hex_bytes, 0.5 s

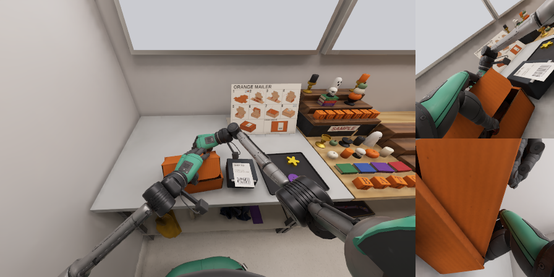R -46 526 460, -40 88 27, -89 -29 -35, 71, tips 15 -12 123, 15 105 124, 6 43 74, -10 40 66, -22 39 60. L -21 448 315, 22 85 47, -35 52 -78, 96, tips 15 10 122, 21 -105 124, 4 -106 125, -13 -107 122, -28 -104 102. Base. Head -9 40. Camera 1382, 1 68 73, 100 -1 0

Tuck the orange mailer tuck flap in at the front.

8008008008008008003DC80080080080E80C7FB8008008008008008008008008007F87FE80A80080080000080F7FD80D800800800800800800800800800800800800800800800800800
